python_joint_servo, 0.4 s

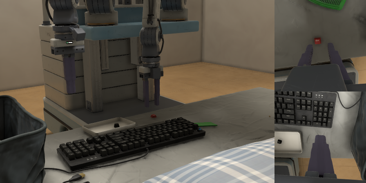R joints 38 48 89 0 42 -34, 669 -486 190, 0 0 -100, -8 -100 0, 0. L joints -50 59 107 -2 13 48, 540 -127 56, 1 0 -100, -7 -100 0, 32. Torso joints 333. Camera 1531 -820 405, -82 52 -24, 54 84 -3
right.servo_j([0.661, 0.843, 1.561, 0.006, 0.737, -0.589])
right.gripper.move(0.000)
left.servo_j([-0.880, 1.024, 1.875, -0.032, 0.231, 0.836])
left.gripper.move(0.032)
torso.move(0.333)

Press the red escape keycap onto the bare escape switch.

left.servo_j([-0.871, 1.062, 1.886, -0.039, 0.182, 0.834])
